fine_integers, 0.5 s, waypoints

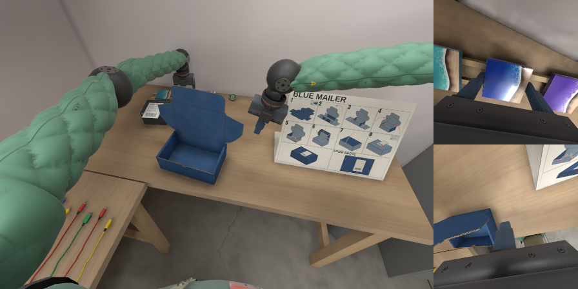R 625 -127 195, 4 17 -99, -31 -93 -17, 0. L 1087 213 27, 0 0 -100, 0 -100 0, 85. Base. Head 2 48. Camera 146 0 657, 66 2 -75, 3 -100 0
62547,-12652,19460,-29316,4737,-256,0,108688,21283,2687,-31400,71,-47,8525,0,0,0,341,8371

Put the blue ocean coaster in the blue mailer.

62606,-12632,19415,-29314,4737,-245,0,107729,21787,7115,-31394,64,10,7536,1,8,5,364,8356
